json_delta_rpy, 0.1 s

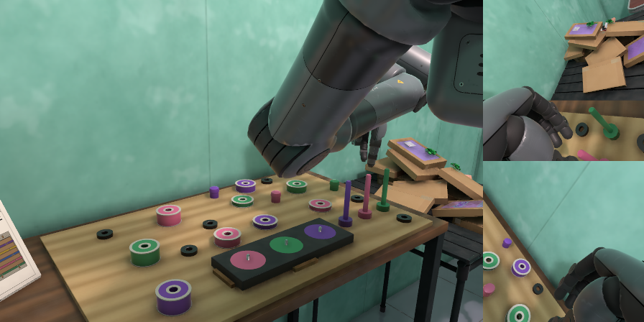R 595 -287 244, 0 0 -100, 96 27 0, 21, tips 17 28 124, 25 66 124, 6 66 125, -13 40 67. L 418 -261 161, 0 0 -100, -64 77 0, 21, tips 17 -28 123, 25 -66 124, 6 -65 124, -13 -40 67. Camera -78 562 447, 72 -63 -31, -66 -75 0

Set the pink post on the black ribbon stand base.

{"left": {"position": {"x": -0.6, "y": -3.3, "z": -9.0}}}
